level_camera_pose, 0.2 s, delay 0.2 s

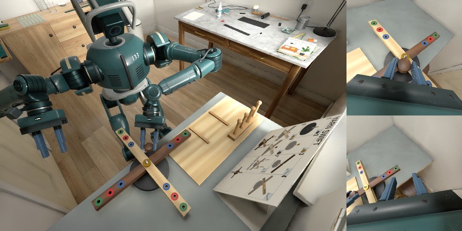R -393 462 258, 22 72 -66, -95 1 -31, 43. L -123 583 337, -11 67 -74, -99 0 15, 37. Base. Camera 716, -4 77 64, 100 5 0
R402615315522572434405501469043 L469646334489567426401500515037 B500500500

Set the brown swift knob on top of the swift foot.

L468647334489567426401500515000
